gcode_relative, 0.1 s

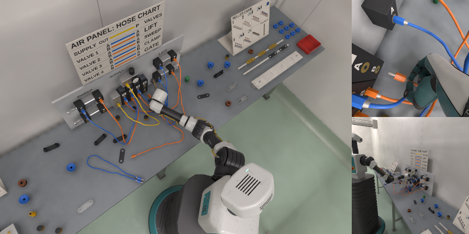R 450 -614 907, 58 8 -81, -57 -68 -47, 0, tips 18 36 106, 19 51 108, 7 45 63, -10 43 56, -22 42 51. Base. Camera 276 141 2301, -1 -44 -90, -97 -22 11

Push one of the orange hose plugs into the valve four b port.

G91 G1 X-0.5 Y-0.2 Z0.1 A0.0 B0.0 C0.0 S0.4
M100 (thumb) -0.5 -3.0 2.0
M100 (index) -1.0 2.5 2.5
